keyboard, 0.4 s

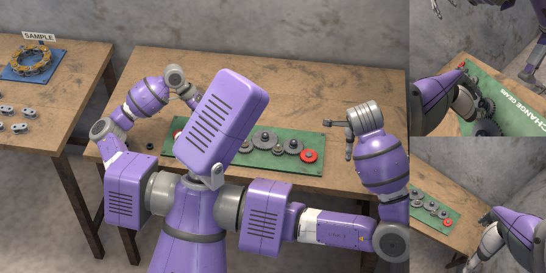R 325 1083 943, 0 100 0, 28 0 96, 96, tips 15 -12 123, 21 106 124, 4 106 125, -13 107 122. L -81 1314 1223, 1 100 0, -90 0 43, 28, tips 15 -26 124, 24 -69 125, 7 -69 126, -10 -42 57. Base. Camera 1390, -5 74 67, 100 6 0

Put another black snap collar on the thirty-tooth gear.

L> a74 r8 w2 q6 z14 thumb 0 1 0 ring 0 1 5
